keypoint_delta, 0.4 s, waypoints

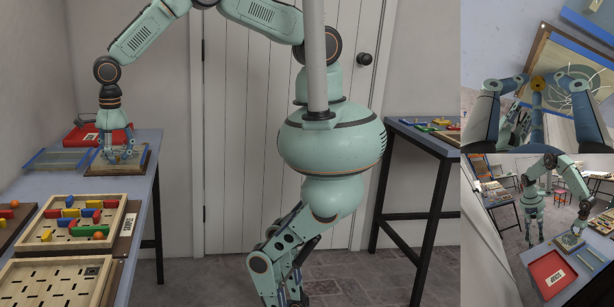R -332 406 1078, 1 100 1, 2 -1 100, 32, tips 0 -24 147, 21 11 147, -21 12 147. Base. Camera 457, 1 34 94, 100 -2 0

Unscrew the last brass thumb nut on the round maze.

R500500500478500536522501465t500506500i494497500m506497499 B500500500
